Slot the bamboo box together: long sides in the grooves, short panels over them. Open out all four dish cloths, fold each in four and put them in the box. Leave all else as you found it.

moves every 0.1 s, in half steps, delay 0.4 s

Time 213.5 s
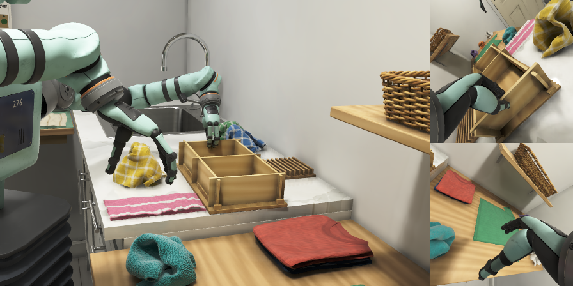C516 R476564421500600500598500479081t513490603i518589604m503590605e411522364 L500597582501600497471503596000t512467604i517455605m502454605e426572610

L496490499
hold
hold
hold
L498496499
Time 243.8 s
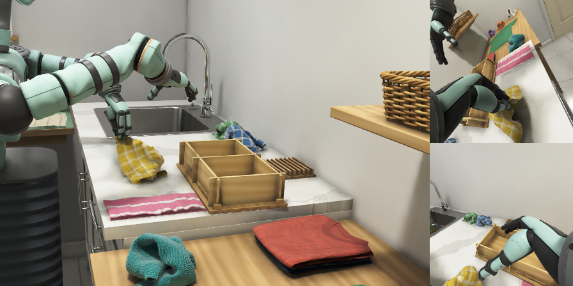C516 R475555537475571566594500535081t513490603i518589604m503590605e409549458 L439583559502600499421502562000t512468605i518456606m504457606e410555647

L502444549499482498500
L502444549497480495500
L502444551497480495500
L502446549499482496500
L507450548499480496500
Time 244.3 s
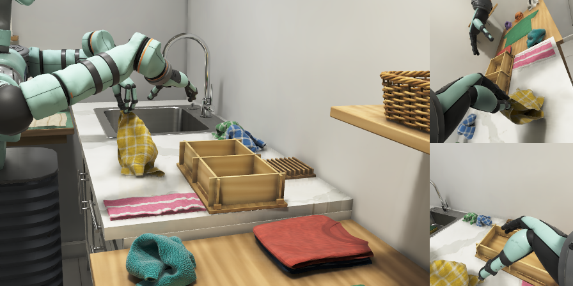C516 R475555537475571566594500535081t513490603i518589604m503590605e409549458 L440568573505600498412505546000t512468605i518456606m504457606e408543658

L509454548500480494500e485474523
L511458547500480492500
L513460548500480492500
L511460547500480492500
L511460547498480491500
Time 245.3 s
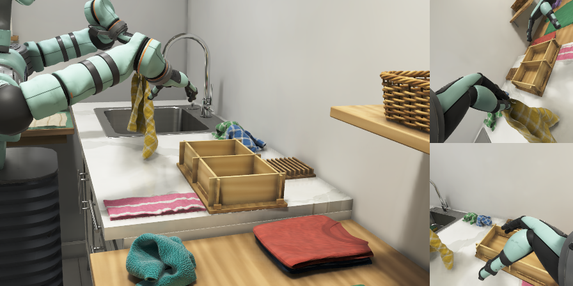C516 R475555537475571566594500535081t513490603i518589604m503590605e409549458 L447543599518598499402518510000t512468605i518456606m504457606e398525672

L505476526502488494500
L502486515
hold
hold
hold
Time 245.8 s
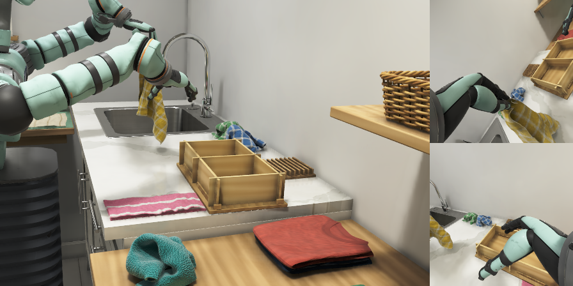C516 R475555537475571566594500535081t513490603i518589604m503590605e409549458 L451534610525597502403525493000t512468605i518456606m504457606e394519675

hold
hold
L496498501
hold
L496496501
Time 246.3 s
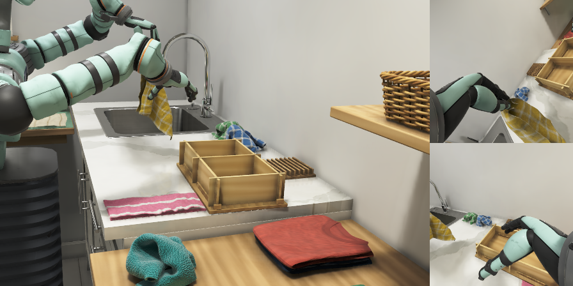C516 R475555537475571566594500535081t513490603i518589604m503590605e409549458 L452533611526597503404526492000t512468605i518456606m504457606e393519676

L496496501
hold
hold
hold
hold
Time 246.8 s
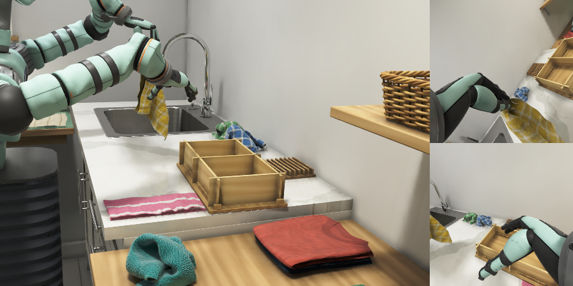C516 R475555537475571566594500535081t513490603i518589604m503590605e409549458 L452533611526597503404526492000t512468605i518456606m504457606e393519676

hold
hold
hold
hold
hold
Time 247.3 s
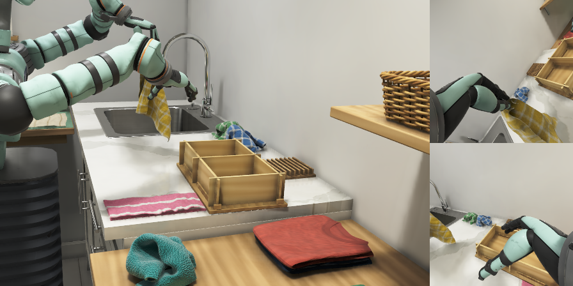C516 R475555537475571566594500535081t513490603i518589604m503590605e409549458 L452533611526597503404526492000t512468605i518456606m504457606e393519676

hold
hold
hold
hold
hold
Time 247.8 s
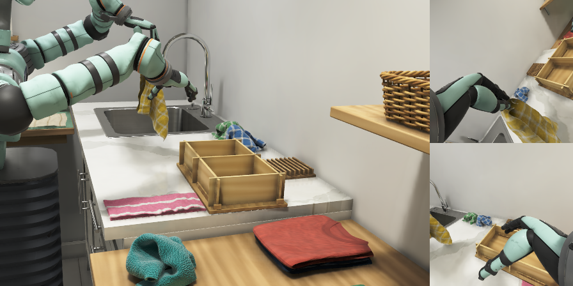C516 R475555537475571566594500535081t513490603i518589604m503590605e409549458 L452533611526597503404526492000t512468605i518456606m504457606e393519676

hold
hold
hold
hold
hold
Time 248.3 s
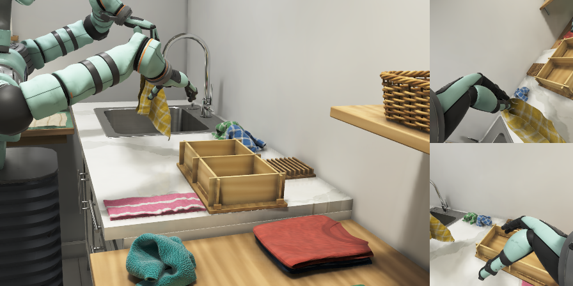C516 R475555537475571566594500535081t513490603i518589604m503590605e409549458 L452533611526597503404526492000t512468605i518456606m504457606e393519676

hold
hold
hold
hold
hold
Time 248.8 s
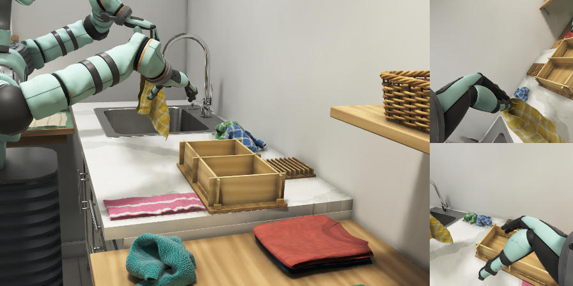C516 R475555537475571566594500535081t513490603i518589604m503590605e409549458 L452533611526597503404526492000t512468605i518456606m504457606e393519676

hold
hold
hold
hold
hold
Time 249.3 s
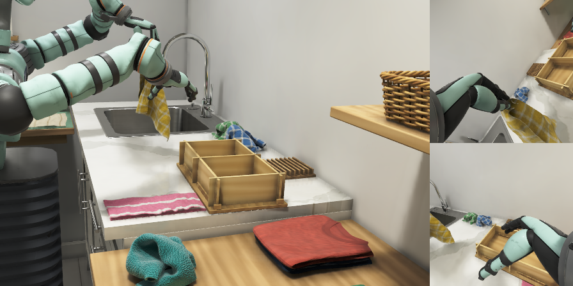C516 R475555537475571566594500535081t513490603i518589604m503590605e409549458 L452533611526597503404526492000t512468605i518456606m504457606e393519676

hold
hold
hold
hold
hold
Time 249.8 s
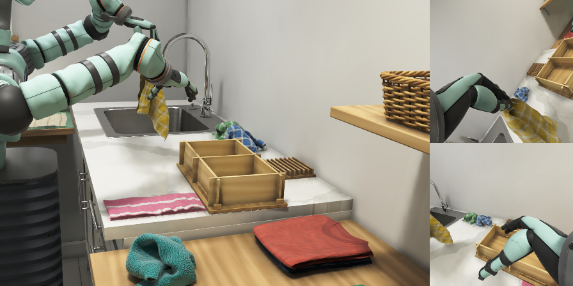C516 R475555537475571566594500535081t513490603i518589604m503590605e409549458 L452533611526597503404526492000t512468605i518456606m504457606e393519676

hold
hold
hold
hold
hold
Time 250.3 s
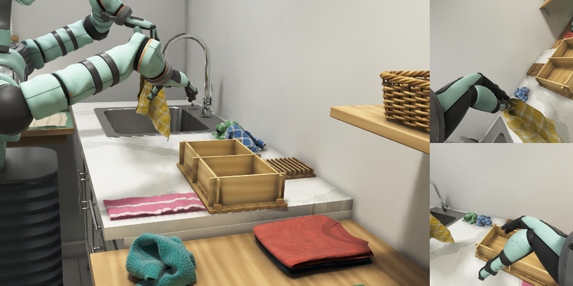C516 R475555537475571566594500535081t513490603i518589604m503590605e409549458 L452533611526597503404526492000t512468605i518456606m504457606e393519676

hold
R493500510504504501500t500505501i500495501m500494500 L501498504498494499500
R487506523508508500500t500511501i500489501m500489500 L505498506498486501500
R483512537513510500500t500511501i500488501m500488500 L508496507499480502500
R481516544515514500500t500512500i500489500m500488500 L512496508499476502500
R480518548516516503500t500511500i500489500m500488500 L514496510499474502500e507484475
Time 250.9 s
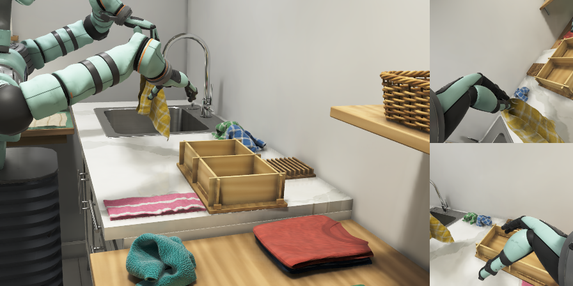C516 R475555538476570567594500534081t513490603i518589604m503589605e408550458 L452533611526597503404526491000t512468605i518456606m504457606e393519676

R479516550518516501500t500512500i500489500m500488500 L513496512498474501500e510488474
R477516550518516501500t500512500i500489500m500488500 L514498510498474499500
R477518550516516501500t500503500i500499500m500499500e505486504 L514498510500472500500
R477518550516516501500t500508499i500494499m500497499e514494508 L516496511499472502500
R477518550518514501500t500500499i500496500m500497500e522534511 L516496511499474502500e503492482
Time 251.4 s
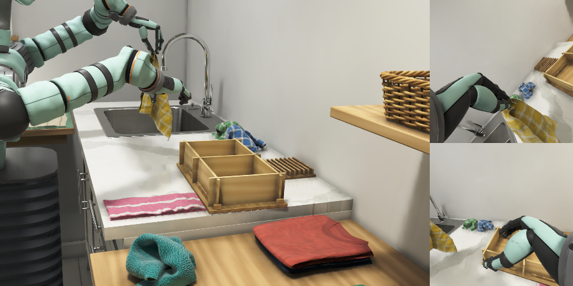C516 R472559549484561578597497522051t513507605i518570606m503571605e407551457 L456533614523597507407524470000t512468605i518456606m504457606e394514670

R478518548518514501500t500504500m500495500e530586517 L514496510498474501500e505484470
R479518550516516501500t500506499i500496499m500498500e535616531 L514498508498474501500
R481516551516516501500t501521495i500487496m500494498 L514496510499474502500
R481514551516516501500t500499500i500499500m500499500 L513494512500474500500
R479518550518516501500t500495501i500504501 L513498512500472500500
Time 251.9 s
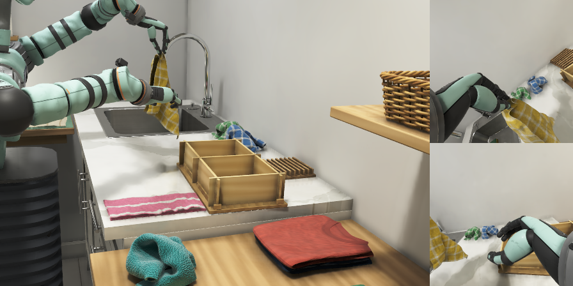C516 R467565563495546589600496507033t513517604i518561605m504562605e411558459 L461533616519598511418522447000t512468605i518456606m504457606e395509662

R476518551518516501500 L514496510499472502500
R476516551516516501500 L514496510498474501500
R479518550516516503500 L514496510498476501500
R483518551516516501500 L512498510499478502500
R489520551516514501500 L508498509500480500500
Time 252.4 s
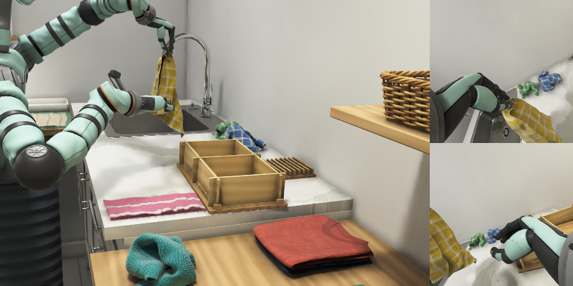C516 R463570578509531595600497491025t513521604i518558605m504559605e417590475 L466533619513598514434519427000t512468605i518456606m504457606e396505652

R497522551515512500500e479554571 L503498505
R502520549511510497500 L499496502
R505516539509508497500 L498496501500500500500
R502512528507506498500
R500504513
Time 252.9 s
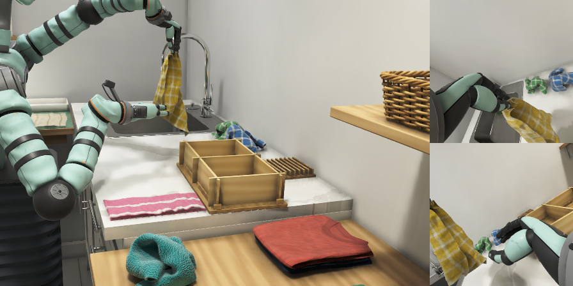C516 R460576592523516596597500477028t513519604i518559605m503559605e413612498 L470533621508598515451518415000t512468605i518456606m504457606e398505643

R499500504
hold
hold
hold
hold
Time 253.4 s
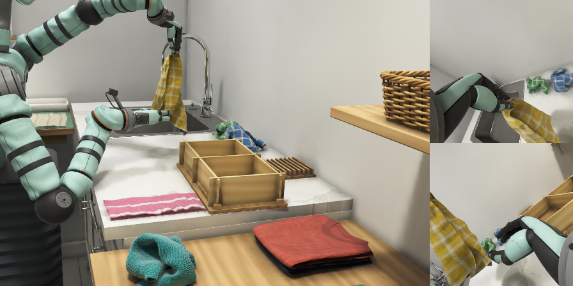C516 R461579599529509595596500471028t513519604i518559605m503559605e410617505 L470533621508598515451518415000t512468605i518456606m504457606e398505643

R496494501
R495492503
hold
hold
hold
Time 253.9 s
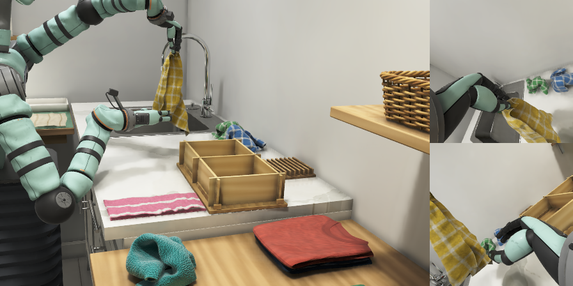C516 R461579599528509595596500471028t513519604i518559605m503559605e410617505 L470533621508598515451518415000t512468605i518456606m504457606e398505643

hold
hold
hold
hold
hold
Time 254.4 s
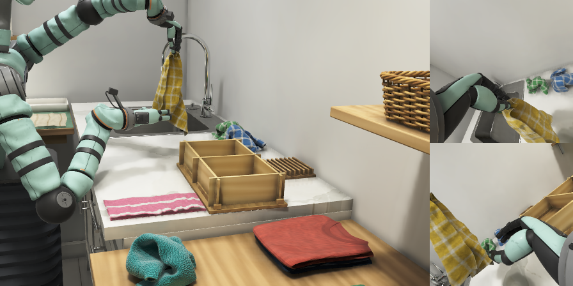C516 R461579600528509595596500471028t513519604i518559605m503559605e410617506 L470533621508598515451518415000t512468605i518456606m504457606e398505643

hold
hold
R496498505501506498500t500501500i500499500m500499500
R495498511502510499500t500503500
R493498517502516499500t501513497i500492498m500496499
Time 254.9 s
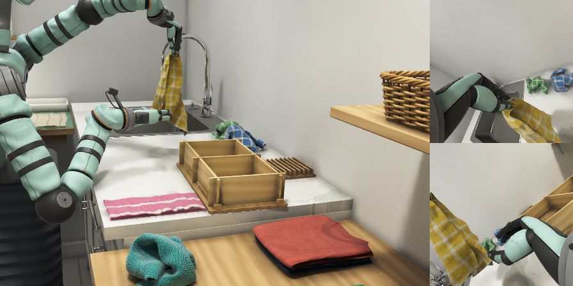C516 R461579600528509595596500471028t513519604i518559605m503559605e410617506 L470533621508598515451518415000t512468605i518456606m504457606e398505643

R494500521502522499500t500501500i500499500m500499500
R495500524502524499500t501510498i500493499m500496499
R493500525504522499500t499495501i500502501m500500501
R495500524505522497500
R496498522503520497500t499494502
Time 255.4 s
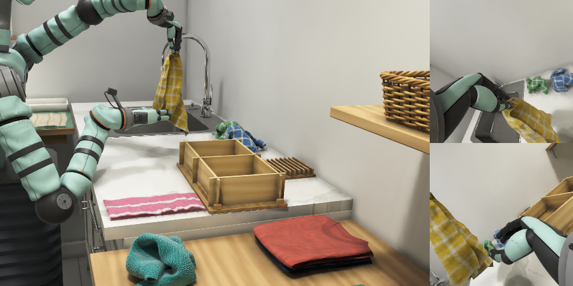C516 R461579602538507592593500462018t513526603i518555604m504557605e406621516 L470533621508598516451518415000t512468605i518456606m504457606e398505643

R500498521501512498500
R506498521500506500500
R509498519
R509498517
R511498518
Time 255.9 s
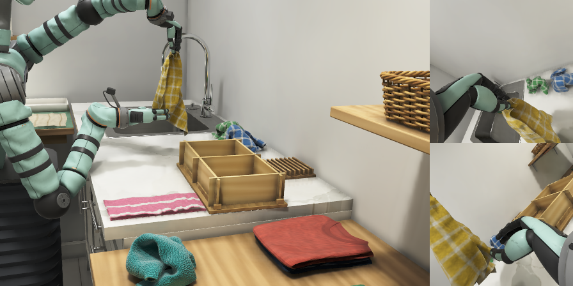C516 R461580608556504583583500444022t513522604i518556605m503557606e399624531 L470533621508598515451518415000t512468605i518456606m504457606e398505643

R511500518500500500500
R510498515
R510500515
hold
R509504513 B500500500
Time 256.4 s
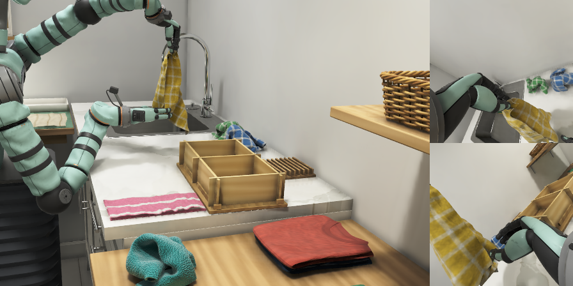C516 R463579611557503582582500443022t512522605i518557605m503557606e401623535 L468532619509598516451518415000t512468605i518456606m504457606e398505643

R509504511
hold
hold
hold
R508504507e491504502
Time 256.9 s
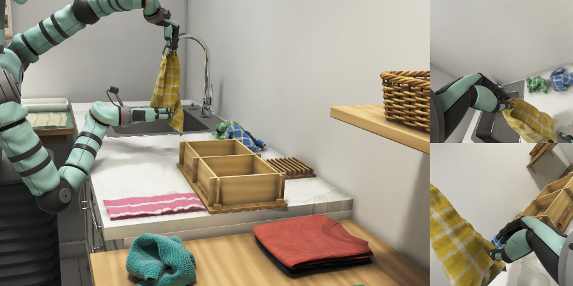C516 R463580611557503582582500443022t512522605i518557605m503557606e401623535 L468532620509598516451518415000t512468605i518456606m504457606e398506643

Re479506508
Re473508513
hold
hold
hold
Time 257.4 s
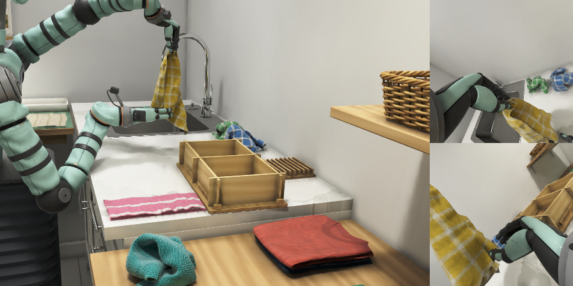C516 R463580612557503582582500443022t512522605i518557605m503557606e400623535 L468533620509598516451518415000t512468605i518456606m504457606e398506643

hold
hold
hold
hold
hold
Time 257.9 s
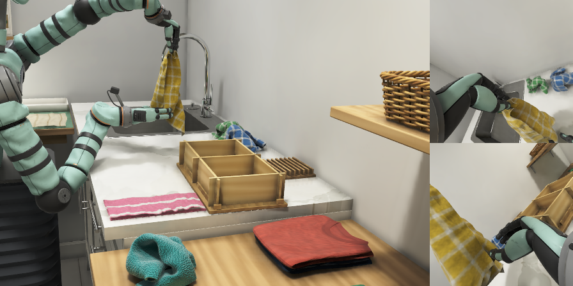C516 R463580612557503582582500443022t512522605i518557605m503557606e400623535 L468532620509598516451518415000t512468605i518456606m504457606e398505643

hold
hold
hold
hold
hold
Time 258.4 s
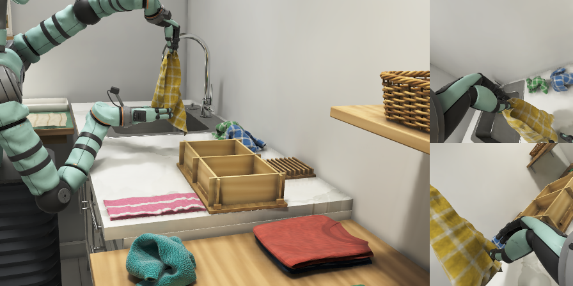C516 R463580612557503582582500443022t512522605i518557605m503557606e400623535 L468532620509598516451518415000t512468605i518456606m504457606e398505643

hold
hold
hold
hold
hold
hold
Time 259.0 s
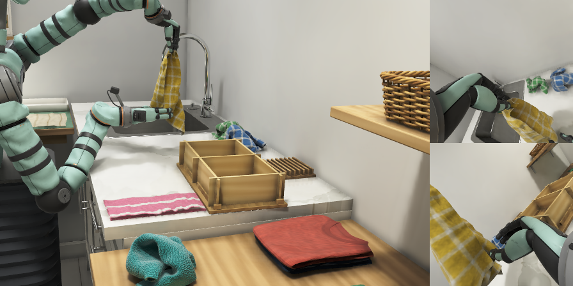C516 R463580612557503582582500443022t512522605i518557605m503557606e400623535 L468532620509598516451518415000t512468605i518456606m504457606e398505643

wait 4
R507506506 L508506509
Re495488490 Le500494500
Re492478485 L508504507e500488500
Re491470483 Le500486500
Re491468483 Le501486502
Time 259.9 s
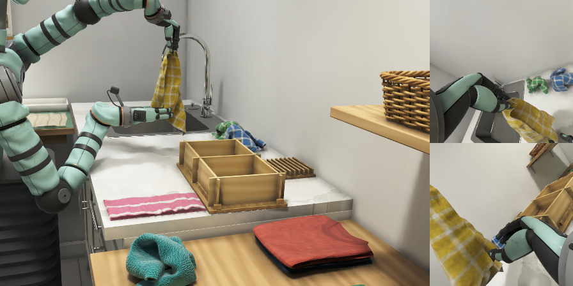C516 R463580612557503582582500443022t512522605i518557605m503557606e400623535 L468532620509598516451518415000t512468605i518456606m504457606e398505643

R495498496e489466482 Le501484502
Re489462482 L492498498e501484502
Re489458482 Le502484501
Re488456484 Le502484501
Re489456486 Le502484501
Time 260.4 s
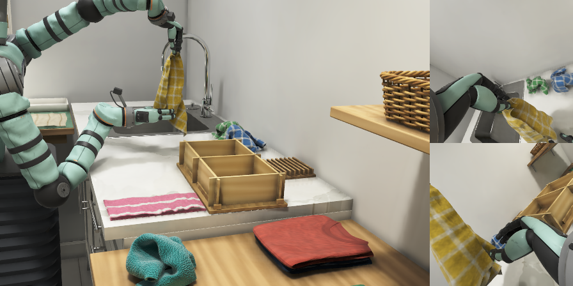C516 R465580613557503582582500443022t512522605i518557605m503557606e397616531 L470533621508598515451518415000t512468605i518456606m504457606e398501643

Re491458487 Le502484501
Re491460489 Le502484501
R496498499e492460493 L496498499e502484501
Re492464493 Le502486501
Re487470500 Le502488501
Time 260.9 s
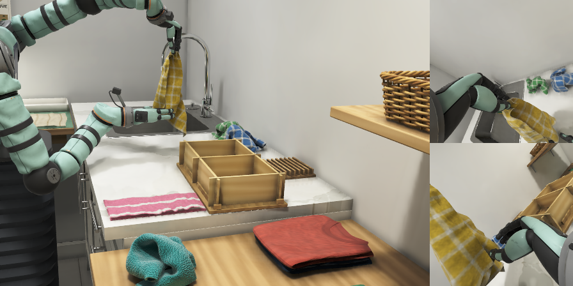C516 R465580612557503582582500443022t512522605i518557605m503557606e394604527 L470533621508598516451518415000t512468605i518456606m504457606e398495644

R498498501e482478505 L498498501e502490501
R498496501e481484507 L498496501e502492501
R498496499e486490506 Le502496501
Re494494505
hold
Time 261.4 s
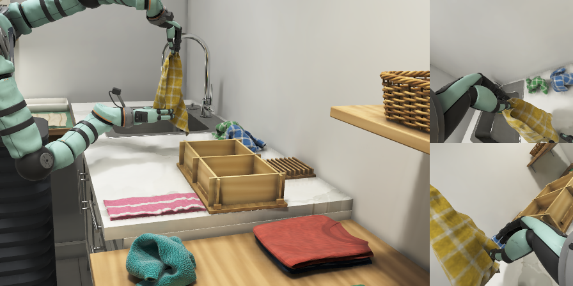C516 R464581612557503582582500443022t512522605i518557605m503557606e390595526 L470533621509598516451518415000t512468605i518456606m504457606e398490644

hold
hold
hold
hold
hold
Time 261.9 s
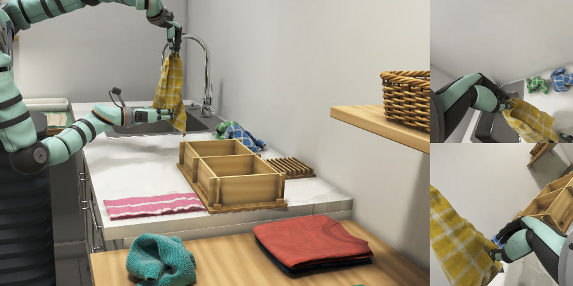C516 R464581612557504582582500443022t512522605i518557605m503557606e388594526 L470533621508598515451518415000t512468605i518456606m504457606e398490644

hold
R499496504
R500496506
R500494508
R502494509
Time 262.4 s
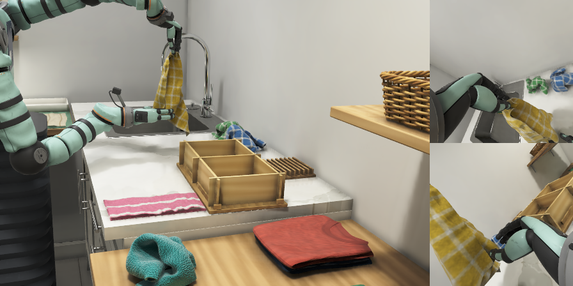C516 R464580612557504582582500443022t512522605i518557605m503557606e388594526 L470533621508598515451518415000t512468605i518456606m504457606e398490644

R503496509
R506496508
R505496506
R503496505
hold
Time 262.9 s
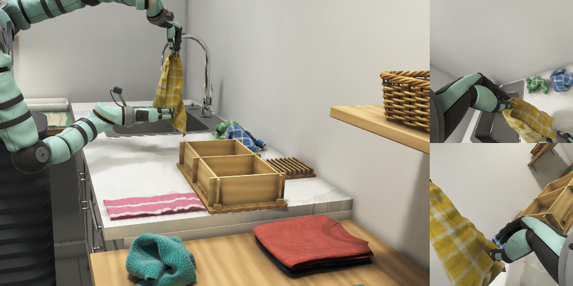C516 R465580614557504582582500443022t512522605i518557605m503557606e389594529 L470533621508598515451518415000t512468605i518456606m504457606e398490644

hold
hold
hold
hold
hold
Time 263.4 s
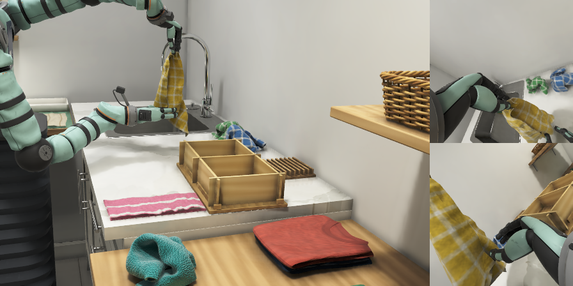C516 R467580616557504582582500443022t512522605i518557605m503557606e390593530 L470533621508598515451518415000t512468605i518456606m504457606e398490644

hold
hold
hold
hold
hold
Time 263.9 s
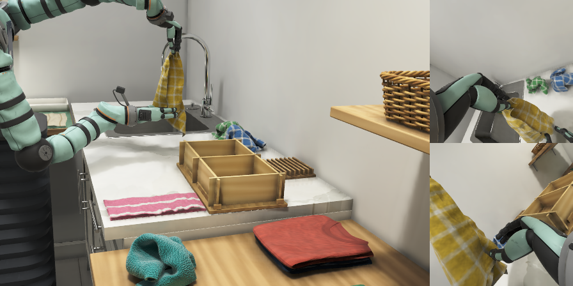C516 R467580616557504582582500443022t512522605i518557605m503557606e390593530 L470533621508598515451518415000t512468605i518456606m504457606e398490644

hold
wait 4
Rt500505500i500498501m500496500
Rt500507500i500496501m500494500
Rt500507500i500495500m500494500
Rt500506499i500492499m500494499
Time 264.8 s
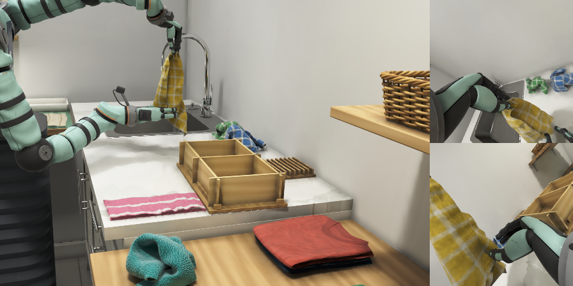C516 R467580616557504582582500443022t512522605i518557605m503557606e390593530 L470533621508598515451518415000t512468605i518456606m504457606e398490644

Rt500506500i500493500m500494500
Rt500505500i500494500m500495500
Rt500504500i500494500m500495500
Rt500505500i500493499m500494500
Rt500505500i500493499m500494500
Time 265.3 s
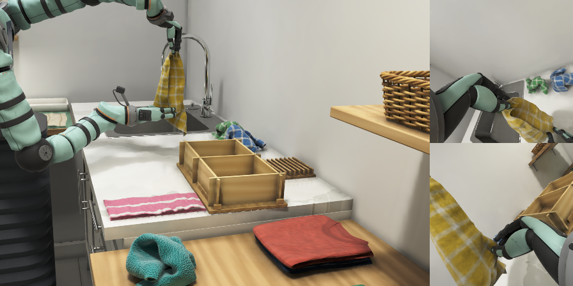C516 R467580616557504582582500443005t513531605i518549606m504548605e390593530 L470533621508598515451518415000t512468605i518456606m504457606e398490644

Rt500506500i500494498m500494500
Ri499496499m500498499
Rt501510497i499493498m500496498
Rt502515495i498490496m501495497
hold
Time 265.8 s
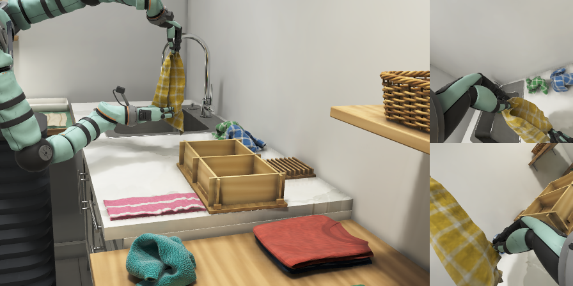C516 R467580616557504582582500443000t512535606i518542605m503541606e390593530 L470533621508598515451518415000t512468605i518456606m504457606e398490644

Ri499490496
Rm500495498
hold
hold
hold
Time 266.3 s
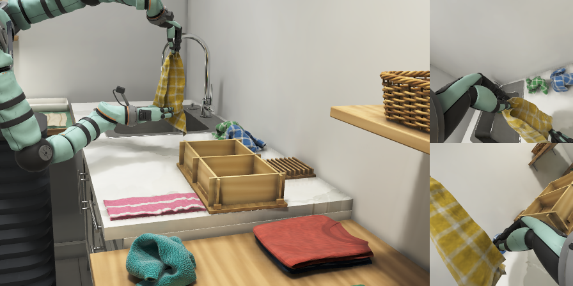C516 R467580616557504582582500443000t512536605i517542605m504540606e390593530 L470533621508598515451518415000t512468605i518456606m504457606e398490644

hold
hold
hold
hold
hold
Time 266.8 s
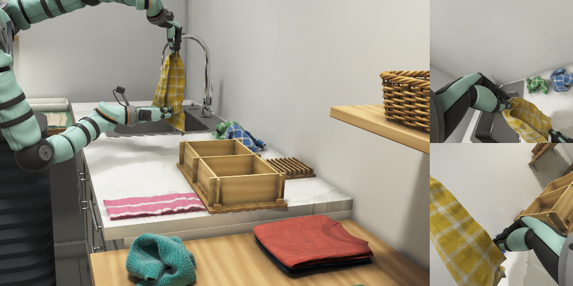C516 R467580616557504582582500443000t512536605i519541605m504539606e390593530 L470533621508598515451518415000t512468605i518456606m504457606e398490644

hold
hold
hold
hold
hold
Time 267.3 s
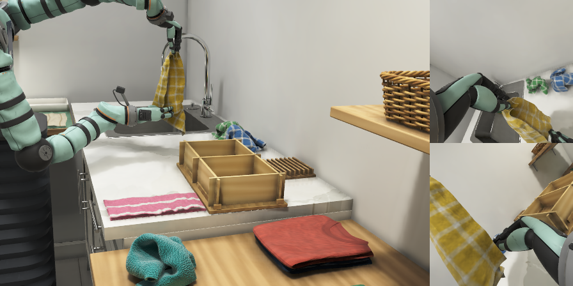C516 R467580616557504582582500443000t512536605i519540605m504539606e390593530 L470533621508598515451518415000t512468605i518456606m504457606e398490644

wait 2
Rt501506498i499498499m500502499
Rt501492500i500509501m499515502
Rt501483500i500518501m500520500
Rt501485500i500518501m500515500
Rt500487499i499515499m500510499
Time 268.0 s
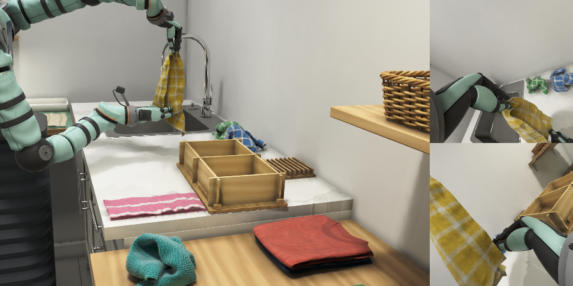C516 R467580616557504582582500443000t512536605i519541605m504540606e390593530 L470533621508598515451518415000t512468605i518456606m504457606e398490644

Ri499508499m500505499
hold
hold
hold
hold
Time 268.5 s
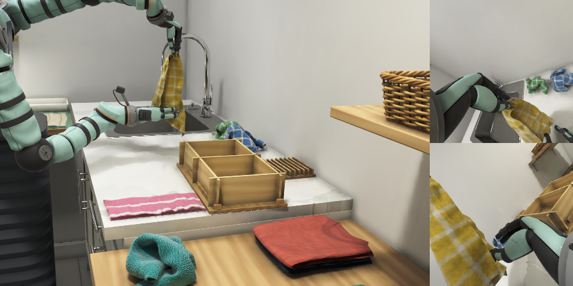C516 R467580616557504582582500443029t513519605i518560606m503560606e390593530 L470533621508598515451518415000t512468605i518456606m504457606e398490644

hold
hold
hold
hold
hold
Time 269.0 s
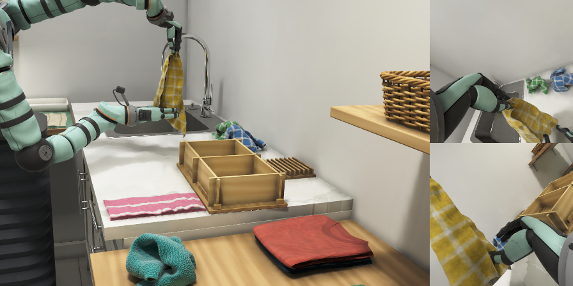C516 R467580616557504582582500443032t513517605i518562606m503561605e390593530 L470533621508598515451518415000t512468605i518456606m504457606e398490644

hold
hold
hold
hold
hold
